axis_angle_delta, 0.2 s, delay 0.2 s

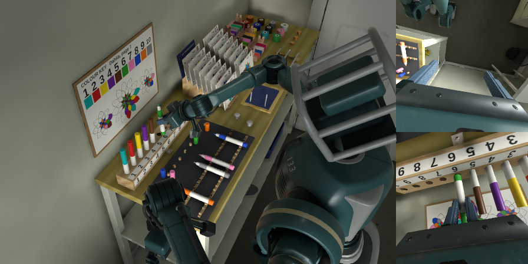R 628 -139 127, 77 0 -63, 0 100 1, 16. L 295 342 259, 0 0 -100, 0 100 0, 110. Base. Camera 61 661 1022, 33 -63 -70, -88 -47 0

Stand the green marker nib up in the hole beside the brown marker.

right position: 1.4 -0.2 -0.3; rotation: 0.00 -1.00 0.00 4.9; gripper: 0.0
left position: 0.0 0.0 0.0
base: 0.0 0.0 0.0
